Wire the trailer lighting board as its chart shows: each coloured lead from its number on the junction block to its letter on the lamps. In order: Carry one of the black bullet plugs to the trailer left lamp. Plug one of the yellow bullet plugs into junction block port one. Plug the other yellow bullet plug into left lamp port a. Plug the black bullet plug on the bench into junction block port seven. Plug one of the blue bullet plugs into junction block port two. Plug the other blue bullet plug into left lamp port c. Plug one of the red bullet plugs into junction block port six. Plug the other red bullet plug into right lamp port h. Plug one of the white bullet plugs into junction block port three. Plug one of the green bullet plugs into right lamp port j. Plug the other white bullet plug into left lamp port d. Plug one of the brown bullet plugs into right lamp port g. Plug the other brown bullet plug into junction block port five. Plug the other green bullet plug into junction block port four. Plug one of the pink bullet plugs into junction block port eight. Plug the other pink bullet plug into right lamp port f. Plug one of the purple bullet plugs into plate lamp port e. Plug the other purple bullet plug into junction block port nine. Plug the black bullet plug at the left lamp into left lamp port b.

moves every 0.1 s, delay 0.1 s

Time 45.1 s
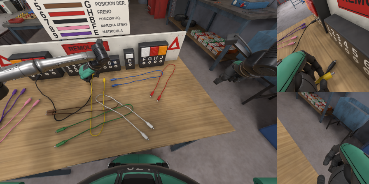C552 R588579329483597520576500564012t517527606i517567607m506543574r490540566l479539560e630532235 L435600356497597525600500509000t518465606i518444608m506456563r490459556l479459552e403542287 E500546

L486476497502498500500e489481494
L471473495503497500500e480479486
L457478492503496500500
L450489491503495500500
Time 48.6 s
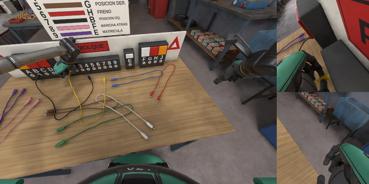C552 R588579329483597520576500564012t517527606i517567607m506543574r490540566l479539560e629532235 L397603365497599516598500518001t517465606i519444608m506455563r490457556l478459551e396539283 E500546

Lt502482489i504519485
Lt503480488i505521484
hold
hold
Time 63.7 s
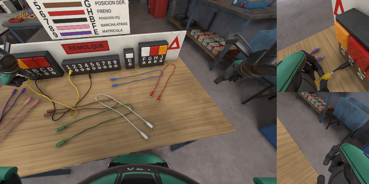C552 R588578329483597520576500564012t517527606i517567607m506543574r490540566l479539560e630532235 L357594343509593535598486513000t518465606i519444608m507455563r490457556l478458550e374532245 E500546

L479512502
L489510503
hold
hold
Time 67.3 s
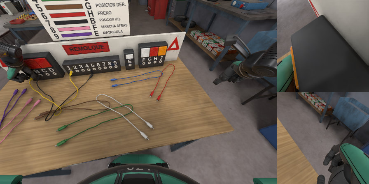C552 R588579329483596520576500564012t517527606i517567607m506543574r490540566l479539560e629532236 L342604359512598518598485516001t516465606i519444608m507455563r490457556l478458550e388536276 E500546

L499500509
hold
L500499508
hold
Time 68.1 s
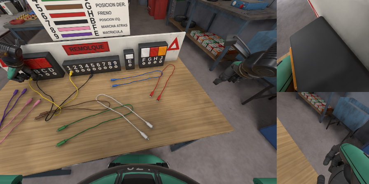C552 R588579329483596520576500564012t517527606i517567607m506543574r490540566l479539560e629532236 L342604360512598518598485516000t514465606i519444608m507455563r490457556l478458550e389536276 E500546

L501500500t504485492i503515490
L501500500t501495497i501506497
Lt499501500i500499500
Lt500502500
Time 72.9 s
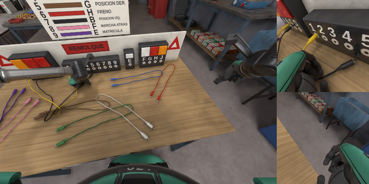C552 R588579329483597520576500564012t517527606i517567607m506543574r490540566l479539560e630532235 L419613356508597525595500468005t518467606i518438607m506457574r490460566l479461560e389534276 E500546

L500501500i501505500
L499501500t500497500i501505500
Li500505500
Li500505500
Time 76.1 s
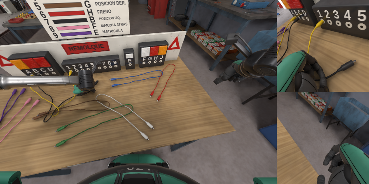C552 R588579329483597520576500564012t517527606i517567607m506543574r490540566l479539560e630532235 L432612340508597524595500468000t518461607i519449608m507455563r490457556l478458551e389533275 E500546

Lt501492495i502505493m500500502r500502503l500500502
Lt500507499i499490499m500501506r500501505l501503505
Lt499512501i498485499m500501508r500502506l501503507
Lt498515502i495484500r500501504
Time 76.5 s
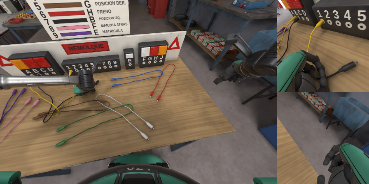C552 R588579329483597520576500564012t517527606i517567607m506543574r490540566l479539560e630532235 L432612341508597524595500468000t519461605i522447607m507455565r490458559l478459553e389533275 E500546

Lt499509502i497491501m499500506r500500502l500500504
Lt500502500r500500502l500500502
Lt500499499i500501500r500500502
Lm500500501r500500502
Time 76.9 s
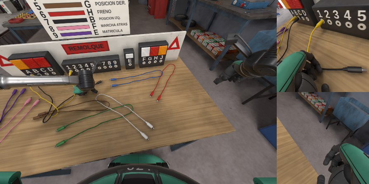C552 R588579329483597520576500564012t517527606i517567607m506543574r490540566l479539560e630532235 L432612341508597524595500468015t517474607i517432608m506456573r490459563l478461559e389533275 E500546

L500499499i500501500r500500502
L500495499
L500488500r500501501
L501482502
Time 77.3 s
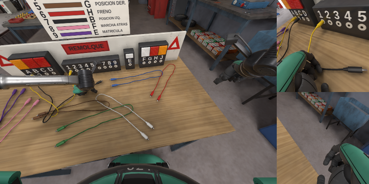C552 R588579329483597520576500564012t517527606i517567607m506543574r490540566l479539560e630532235 L432611340508597524595500468014t518473606i517433608m506456574r490459566l479461559e389533275 E500546

L502480504
L505479511500498500500
L510478522500496500500
L512482529500495500500
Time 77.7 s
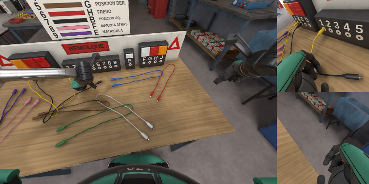C552 R588578329483597520576500564012t517527606i517567607m506543574r490540566l479539560e630532235 L434602345508597525596500470014t518473606i517433608m506456574r490460566l479461559e390530277 E500546

L512491528500495500500
L508501519
L505506510
L501506504
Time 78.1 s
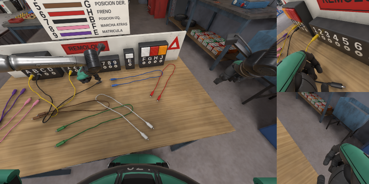C552 R588579329483597520576500564012t517527606i517567607m506543574r490540566l479539560e629532234 L438601353507597525597500475014t518473606i517433608m506456574r490460566l479461559e396530283 E500546

hold
hold
hold
L500500500500507500500
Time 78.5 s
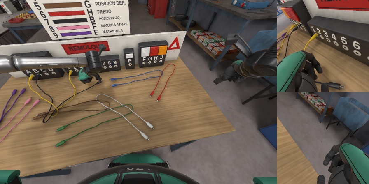C552 R588579329483597520576500564012t517527606i517567607m506543574r490540566l479539560e630532235 L438602353507597525597500475014t518473606i517433608m506456574r490460566l479461559e397530283 E500546

L500500500500516500500
L500500500500526500500
L501500501500533500500
L501500501500531500500
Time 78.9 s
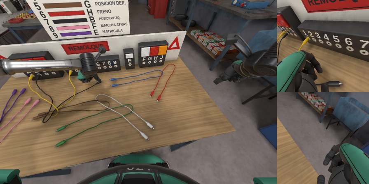C552 R588579329483597520576500564012t517527606i517567607m506543574r490540566l479539560e630532235 L438602354512597522587500451014t518473606i517433608m506456574r490460566l479461559e393530280 E500546

L500500501500525499500e485496481
L501500500500517499500
L500500501500511500500
L501500500500506500500
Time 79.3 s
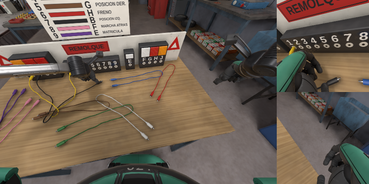C552 R588579329483597520576500565012t517527606i517567607m506543574r490540566l479539560e630532235 L439602354519597518568500426014t518473606i517433608m506456574r490460566l479461559e387529272 E500546

hold
hold
hold
L501512501499499502500
L503523502497498503500
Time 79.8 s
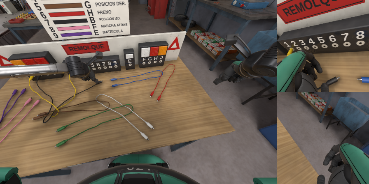C552 R588579329483597520576500564012t517527606i517567607m506543574r490540566l479539560e630532235 L439602354519597517565500424014t518473606i517433608m506456574r490460566l479461559e387529272 E500546

L503526502
L502519502499499501500
L501512501
L501507500
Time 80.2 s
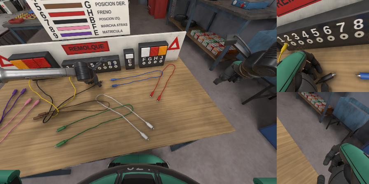C552 R588579329483597520576500564012t517527606i517567607m506543574r490540566l479539560e629532235 L440612355516598514567500425014t518473606i517433608m506456574r490460566l479461559e390532276 E500546

L500503499
hold
hold
hold
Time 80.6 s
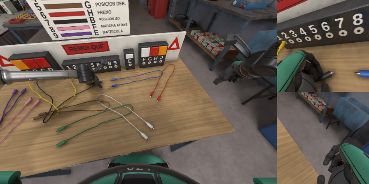C552 R588579329483597520576500564012t517527606i517567607m506543574r490540566l479539560e630532235 L440613355516598515567500425014t518473606i517433608m506456574r490460566l479461559e390533276 E500546

L500500500t500495500i501505500
hold
Li501505500
Li500505500
Lt500499500i500505500
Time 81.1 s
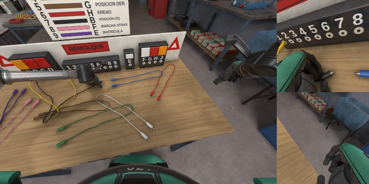C552 R588579329483597520576500564012t517527606i517567607m506543574r490540566l479539560e630532235 L440613355516598515567500425007t518468606i518438608m506456574r490460566l479461559e390533276 E500546

Lt500499500i500505500
Lt500497500i501505500
Lt500496500i500501500
Lt501493497i502507496m500500499r500500499l500500499
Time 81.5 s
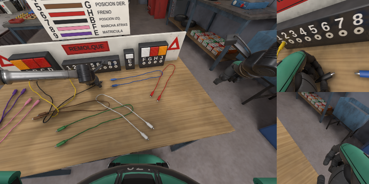C552 R588579329483597520576500564012t517527606i517567607m506543574r490540566l479539560e630532235 L440613355516598515567500425003t517467607i519442609m506456574r490460566l479461559e390533276 E500546

L500498500t502486491i503514490m500500497r500500497l501500497
L499494500t503480487i505520485
L499490499i504519486m500500497r500500497
L498486498i504520487m500500497r500500497l501499497
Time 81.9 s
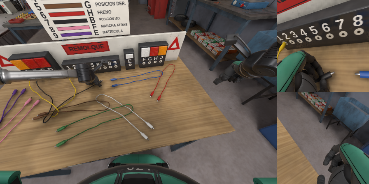C552 R588579329483597520576500564012t517527606i517567607m506543574r490540566l479539560e630532235 L440612355516598515567500425000t518464605i519443607m506456571r490460563l479461557e390532276 E500546

L498481498t502481489m500500497
L498477498m500500497r500500497
L498477498t502481488m500500497r500500497l500500498
L498482499
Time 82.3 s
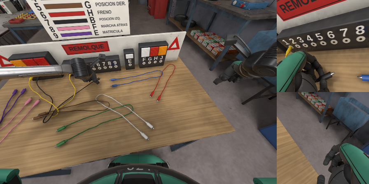C552 R588579329483597520576500564012t517527606i517567607m506543574r490540566l479539560e630532235 L439603354516598515567500425000t518464606i519444608m506456567r490460560l479460554e387530273 E500546

Li504520486m500500497r500499497l500500498
L500497500
hold
Lm500499498r499499499l500499499
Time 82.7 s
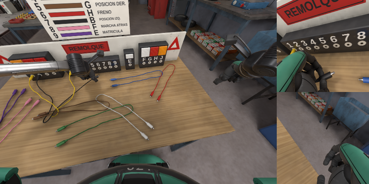C552 R588579329483597520576500564012t517527606i517567607m506543574r490540566l479539560e630532235 L439601354516598515567500425000t518464606i519444608m506456565r490459557l479460552e387529272 E500546

hold
L500494500500498500500
L501484500500495500500r500498499l500499500
L505475502501488499500e507489508
L510474503503478498500e516488518
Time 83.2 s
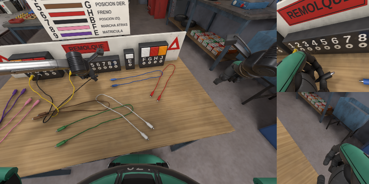C552 R588579329483597520576500564012t517527606i517567607m506543574r490540566l479539560e630532235 L439598354516598515569500427000t518464606i519444608m506455563r490458556l478459551e387528273 E500546

L513479504504470498500
L514486505504467499500
L514494506503467499500
L514499506504467499500
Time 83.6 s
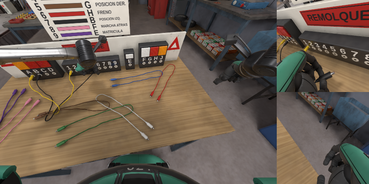C552 R588579329483597520576500564012t517527606i517567607m506543574r490540566l479539560e630532235 L443590355512596524590500456000t518464606i519444608m506455563r490457556l478458551e395525281 E500546

L515504507504467499500
L516509509504467500500
L515515511504472501500
L512520511503480501500
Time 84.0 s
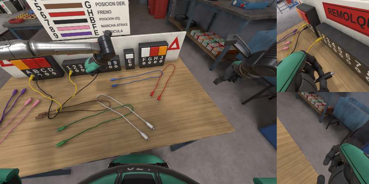C552 R588579329483597520576500564012t517527606i517567607m506543574r490540566l479539560e630532235 L448591359501595532600499500000t518464606i519444608m506455563r490457556l478458551e409528292 E500546

L507520510502489501500
L503516507
L500509504500499500500
L499504502
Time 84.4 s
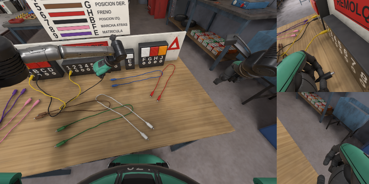C552 R588579329483597520576500564012t517527606i517567607m506543574r490540566l479539560e629532235 L451599363493594534598500520000t518464606i519444608m506455563r490457556l478458551e419533297 E500546

hold
hold
hold
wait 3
L499503506497499499500
